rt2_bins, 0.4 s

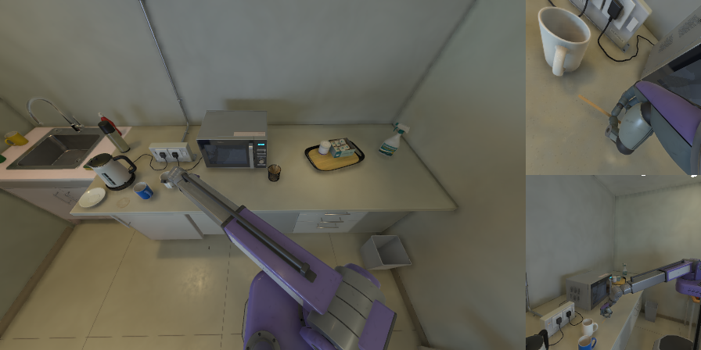R 572 628 33, -18 -2 -98, 98 9 -18, 0, tips 17 39 104, 20 51 101, 7 33 75, -8 30 68, -17 30 60. Base. Camera 31 180 879, 62 5 -78, 8 -100 0

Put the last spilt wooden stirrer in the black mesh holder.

0 141 75 148 107 96 151 255 128 128 128 128 128 128 128 128 128 128 128 128 128 128 128 128 128 128
